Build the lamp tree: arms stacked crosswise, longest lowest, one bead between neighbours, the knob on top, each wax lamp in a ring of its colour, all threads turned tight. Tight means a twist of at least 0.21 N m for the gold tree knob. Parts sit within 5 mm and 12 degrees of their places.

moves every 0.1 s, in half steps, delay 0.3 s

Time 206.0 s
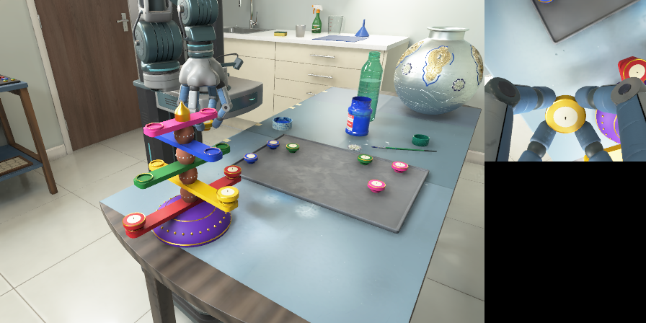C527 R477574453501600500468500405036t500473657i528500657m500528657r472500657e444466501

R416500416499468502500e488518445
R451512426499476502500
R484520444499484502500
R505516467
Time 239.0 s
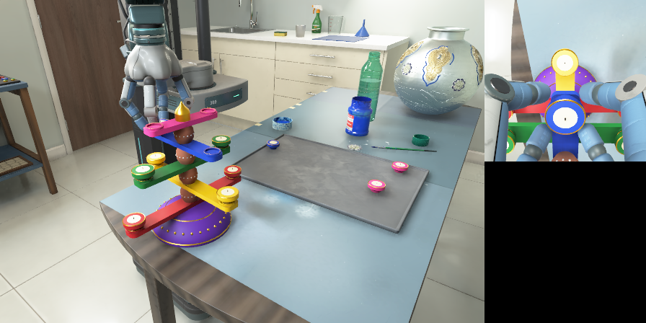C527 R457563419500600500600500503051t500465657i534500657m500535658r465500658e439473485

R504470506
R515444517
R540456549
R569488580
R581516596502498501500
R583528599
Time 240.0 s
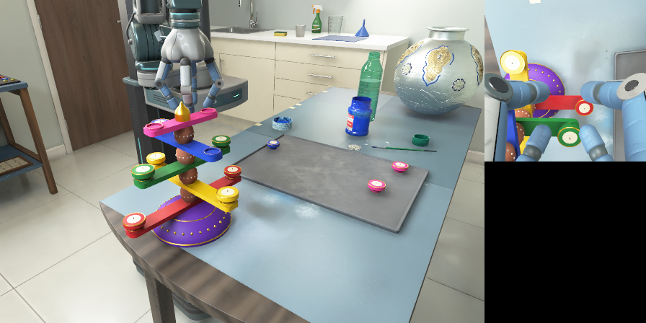C527 R473558439499600500600501503052t500464657i535500657m500536658r464500658e441468499

R578546595503498499500
R578548595
R579550593e547508491
R577552592500498500500e556514495
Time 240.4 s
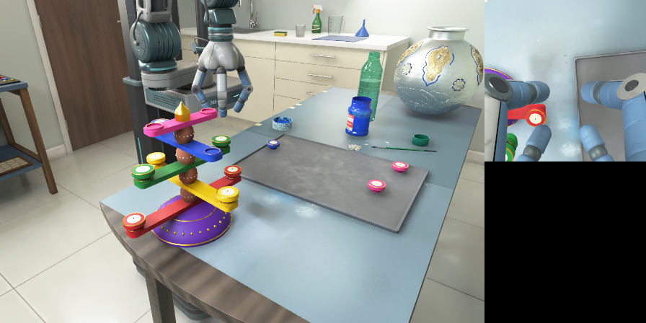C527 R490567460500600499600500504052t500464657i535500657m500536658r464500658e445467504

R575554591e571512497
R577556590501498498500
R575564587
R566568581501498498500
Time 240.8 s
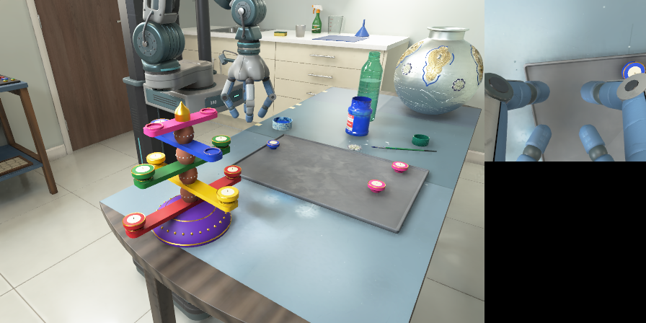C527 R505576477499600500600501505052t500464657i535500657m500536658r464500658e455468502

R549564559
R529554534
R512532513
R503512503
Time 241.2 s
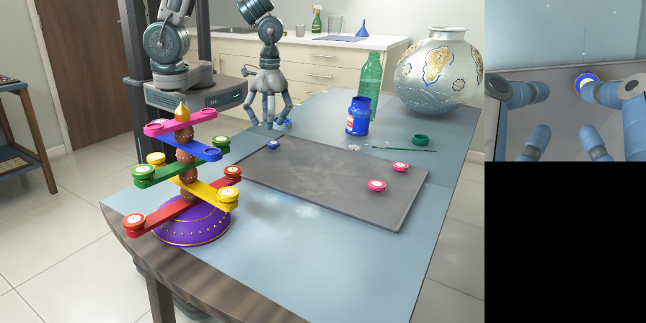C527 R522591498499600499600501506052t500464657i535500657m500536658r464500658e475472503

hold
hold
hold
hold
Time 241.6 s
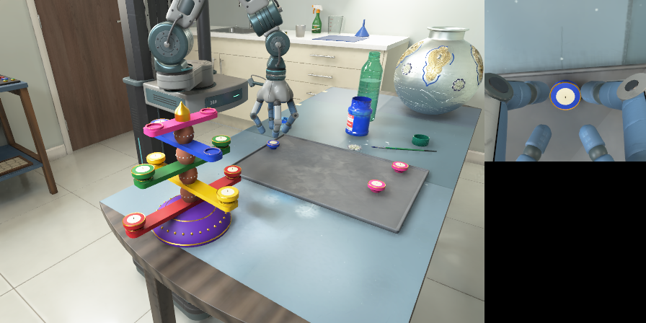C527 R526599503500600500600500506052t500464657i535500657m500536658r464500658e484475504

R500528500
R500554500502500501500
R500558500
R500544500
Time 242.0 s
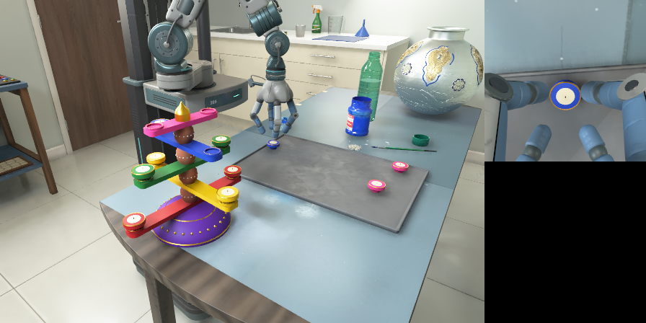C527 R526599502500600500600500506052t500464657i535500657m500536658r464500658e483475504

R500524500
hold
hold
Rt500505500i495500500m500494500r505500500
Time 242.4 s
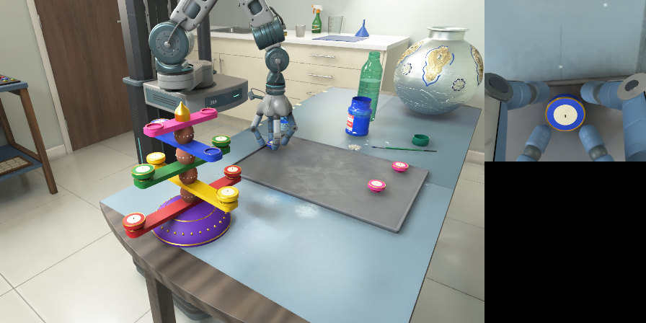C527 R526610503500600501600500507052t500464657i535500657m500536658r464500658e492481504

hold
Rm500494500r505500500
Rt500505500i495500500m500494500r505500500
Rt500505500i495500500m500494500r505500500
Rt500505500i495500500m500494500r505500500
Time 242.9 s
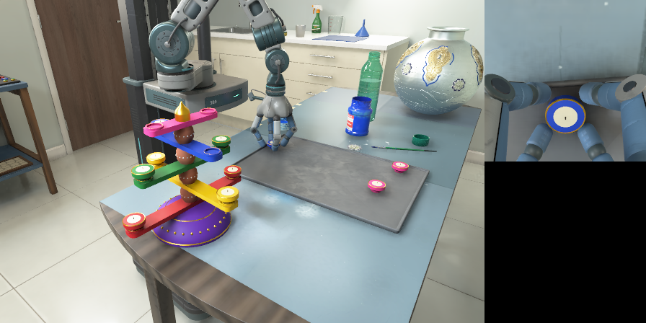C527 R526610503500600500600500507048t500466657i533500657m500534658r466500658e493481504

Rt500502499i498500499m500496498r503500499
Rt500505498i493500497m500491496r508500497
Rt500508497i488500495m500487494r512500495
Rt500508496i488500495m500487494r513500494
hold
Rr512500495
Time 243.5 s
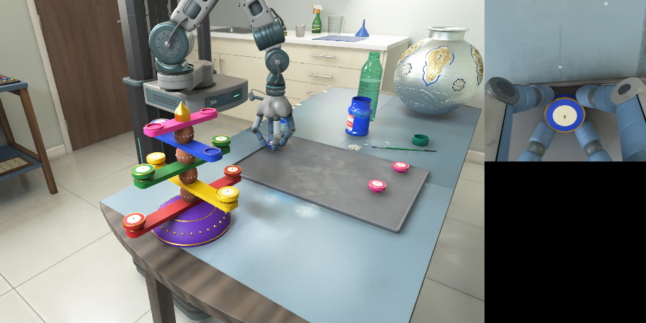C527 R526610503500600500600500506039t500471658i529500658m500528658r471500658e493481504

hold
hold
R499466497
R498430488
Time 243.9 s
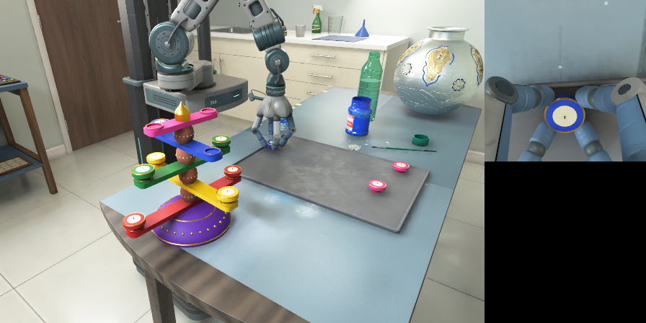C527 R526610503500600500600500507037t500471657i528500657m500527657r472500657e493481504

R498410458
R498408426
R495412403
R488422391
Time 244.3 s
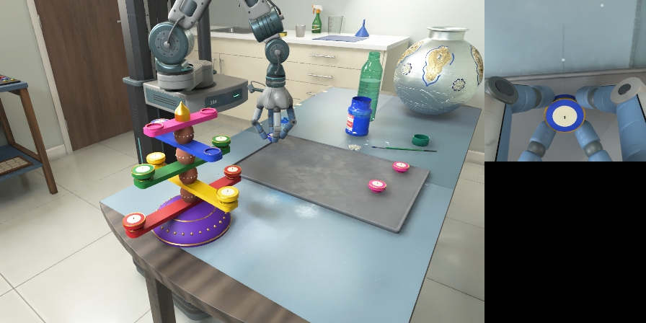C527 R526601501500600500600500507037t500471657i528500657m500527657r472500657e487477503

R484430385500502500500
R481436384
R474440383e468506474
R473442383
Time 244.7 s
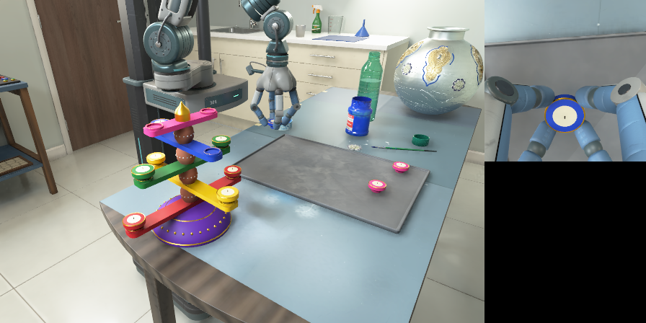C527 R525585483500600501600500507037t500471657i528500657m500527657r472500657e473471498

R468444383
R466446382497502501500
R461450384
R457452385
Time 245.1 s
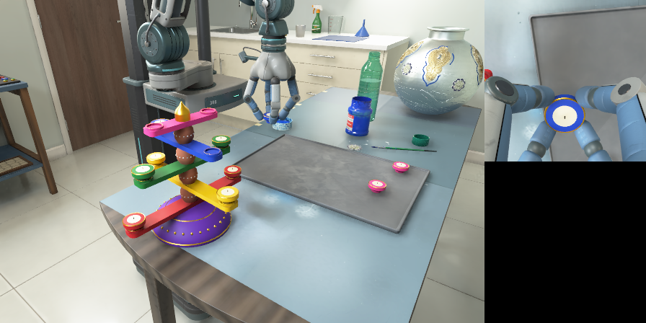C527 R519570455500600501600499506037t500471657i528500657m500527657r472500657e466472492

R452456385500502500500
R448458385
R442460388
R439462391497502501500
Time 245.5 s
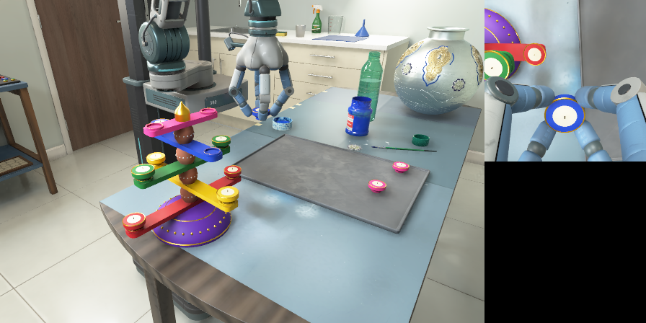C527 R510559431500600501600500505037t500471657i528500657m500527657r472500657e465474484

R435470391
R432480396e494548430
R443500418500502500500e492546440
R458516444
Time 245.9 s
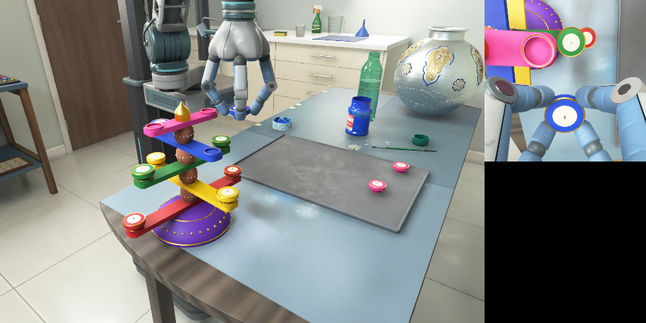C527 R497551407500600501600500504037t500471657i528500657m500527657r472500657e465479472

R481514473
R496506490497500501500
hold
R502500501
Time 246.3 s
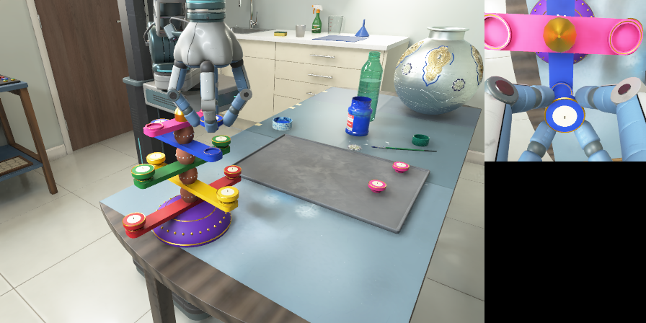C527 R486552392500600502600500503037t500471657i528500657m500527657r472500657e463488460

hold
R501514503t500507498
R501540503
R502552501498500499500
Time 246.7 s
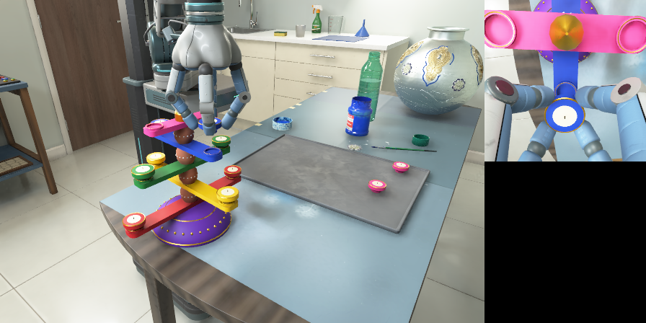C527 R486552391500600501600500503037t500471657i528500657m500527657r472500657e464488459

R502546501
R500528500
R500512500
hold
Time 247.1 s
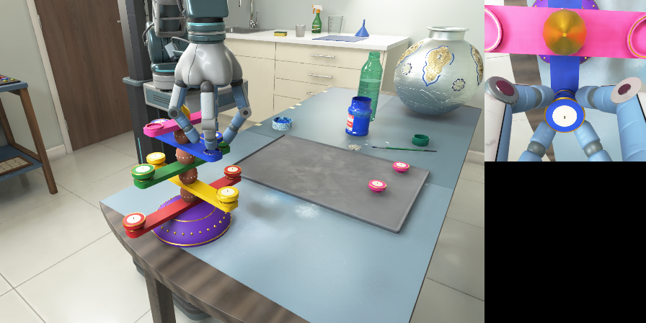C527 R486559391500600500600500503037t500471657i528500657m500527657r472500657e463489459

hold
Rt500503499i494500498m500494498r506500498
Rt500501500i501500500m500501500r501500500
Rt500498500i502500500m500502500r498500500
Rt500496500i504500500m500504500r496500500
Rt500494500i506500500m500507500r494500500
Rt500495500r494500500
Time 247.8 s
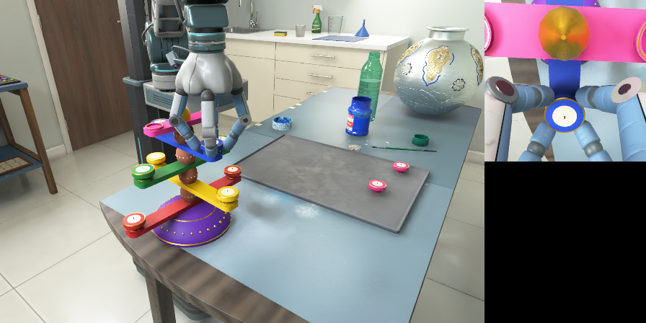C527 R486562391500600500600500503038t500471657i528500657m500528657r472500657e463489459

Rt500498500m500504500r496500500
hold
hold
hold
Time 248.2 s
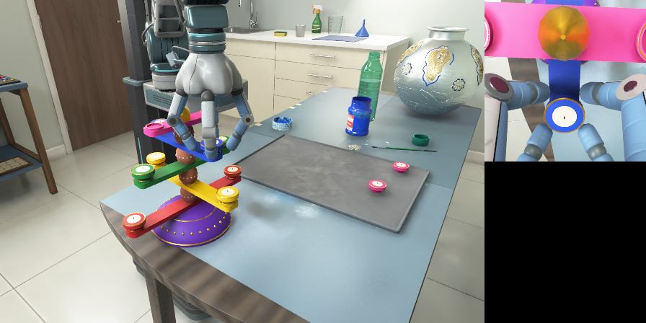C527 R487562391500600500600500503051t500465657i535500657m500535658r465500658e463489459

R504466506
R514438514
R545460542
R574510567
R587556568
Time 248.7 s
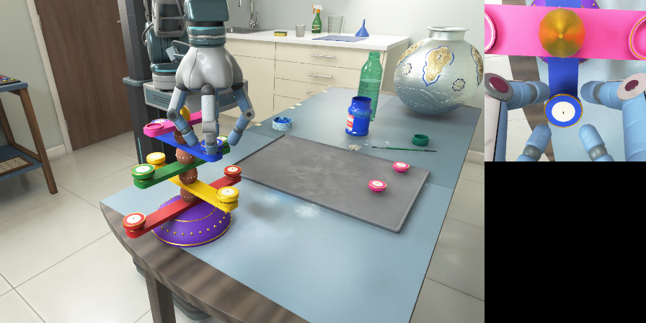C527 R487560392500600500600500503052t500465657i535500657m500535658r464500658e463488460

R585584557e534508512
R582602542
R578602536
R572574536
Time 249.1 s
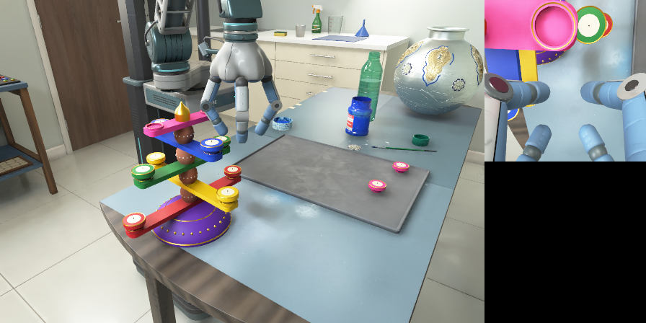C527 R502562404500600499600500503051t500465657i535500657m500535658r464500658e468483467

R561542531
R533516520
R512506507
hold
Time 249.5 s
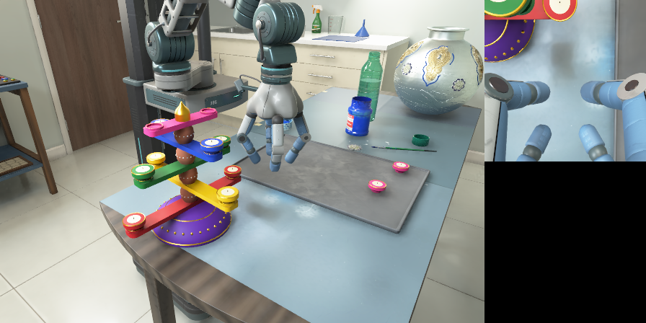C527 R518580412500600500600500503051t500465657i535500657m500535658r464500658e477488466

hold
hold
B504500500
B517500500
B532500499
